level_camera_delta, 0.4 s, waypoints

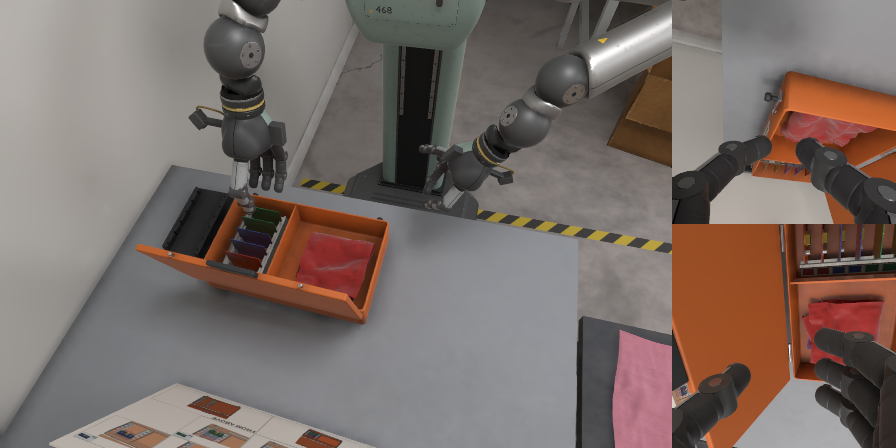R -177 574 453, -7 97 -25, 28 26 92, 45, tips 0 -33 145, 23 30 147, 0 29 147, -23 29 146. L 121 730 545, -56 83 5, -9 0 -100, 16, tips 0 18 145, 23 -103 129, 0 -16 147, -23 -102 129. Base. Camera 896, -7 83 55, 100 9 0

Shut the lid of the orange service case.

R470473398487500505501t500500500i500501500m500501500r500501500 L543549529501488527499t500500500i500501501m500500500r500500500 B500500500
